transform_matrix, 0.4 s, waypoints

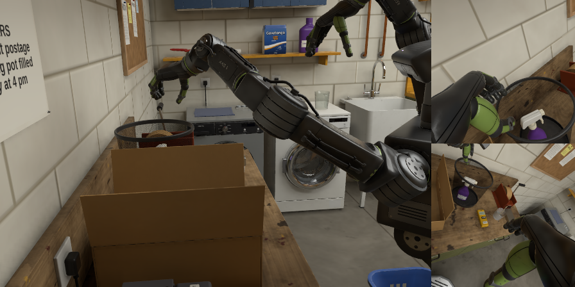R 291 59 1421, 0 0 -100, 100 0 0, 96, tips 15 -12 123, 21 106 124, 4 106 125, -13 107 122, -28 104 102. L 654 328 1308, 42 -17 -89, -86 -38 -34, 42, tips 15 -18 124, 21 -76 125, 4 -75 125, -13 -76 121, -28 -78 109. Camera -163 1059 1479, 63 -72 -28, -76 -65 -3
right matrix: 0.001 1.000 -0.001 0.291 1.000 -0.001 0.000 0.059 0.000 -0.001 -1.000 1.421; gripper: 0.096; thumb: 0.015 -0.012 0.123; index: 0.021 0.106 0.124; middle: 0.004 0.106 0.125; ring: -0.013 0.107 0.122; little: -0.028 0.104 0.102
left matrix: 0.278 -0.863 0.422 0.654 -0.911 -0.376 -0.168 0.328 0.304 -0.338 -0.891 1.308; gripper: 0.042; thumb: 0.015 -0.018 0.124; index: 0.021 -0.076 0.125; middle: 0.004 -0.075 0.125; ring: -0.013 -0.076 0.121; little: -0.028 -0.078 0.109

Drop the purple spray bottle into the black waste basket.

done
